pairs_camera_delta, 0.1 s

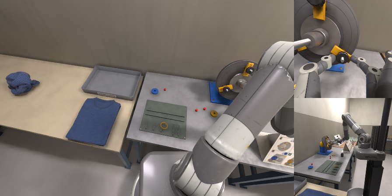R 658 -19 816, 20 -46 87, 98 8 -18, 44, tips 0 -35 176, 30 122 159, 0 32 178, -30 122 159. Base. Head 0 54. Camera 1693, 0 -59 -81

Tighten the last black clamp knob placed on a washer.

position x=+0 y=-1 z=-1 rotation rx=-4.5 ry=+10.7 rz=-20.2 grip=-1 thumb thumb_x=+0 thumb_y=+1 thumb_z=+0 index index_x=+0 index_y=+1 index_z=-1 middle middle_x=+0 middle_y=+0 middle_z=+0 ring ring_x=+0 ring_y=+2 ring_z=-2 | base forward=+0 left=+0 turn_left=+0.0
